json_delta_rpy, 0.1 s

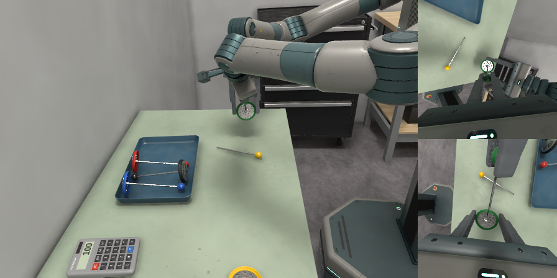R 614 136 99, -5 16 -99, 100 6 -5, 67. L 613 234 196, 1 -71 -71, 46 -62 63, 20. Camera 508 1147 609, 20 -83 -52, -98 -19 -7

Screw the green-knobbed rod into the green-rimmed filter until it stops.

{"right": {"position": {"x": 0.1, "y": 0.0, "z": 0.0}, "rotation": {"roll": 0.0, "pitch": 0.4, "yaw": 0.1}, "grip": 0.44}, "left": {"position": {"x": 0.2, "y": 0.3, "z": 0.5}, "rotation": {"roll": 0.9, "pitch": -8.9, "yaw": -9.0}, "grip": 0.00}}
